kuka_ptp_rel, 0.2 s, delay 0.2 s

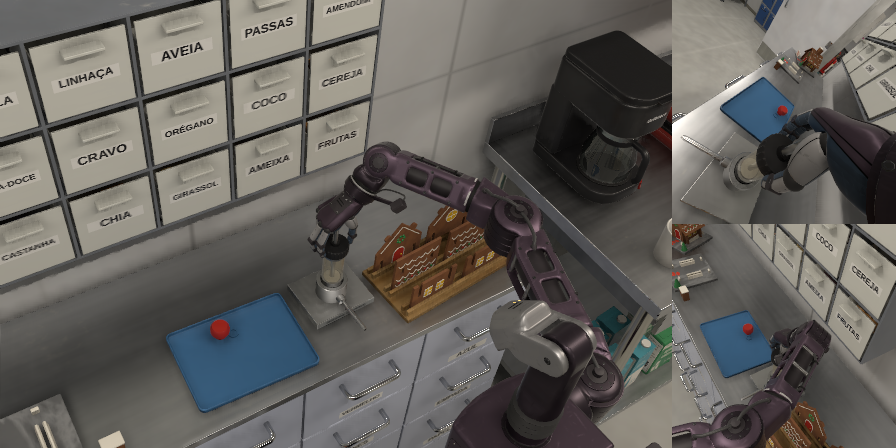R joints 97 26 -94 56 127 -72 -59, 596 -66 165, 0 0 -100, 9 100 0, 51, tips 12 5 104, 20 68 105, 5 69 105, -8 34 55, -18 33 50. Torso joints 705. Base. Camera -207 556 1322, 54 -42 -73, -56 -83 6

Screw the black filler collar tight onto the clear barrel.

PTP_REL {A1 5.48, A2 3.09, A3 -7.98, A4 11.48, A5 -8.80, A6 12.56, A7 26.15}
GRIP(32.7)
SET_thumb({thumb_x 1.1, thumb_y 10.5, thumb_z -3.9})
SET_index({index_x -1.1, index_y -6.6, index_z -1.0})
SET_middle({middle_x 0.0, middle_y -6.1, middle_z -1.9})
SET_little({little_x 1.0, little_y -1.0, little_z 0.0})
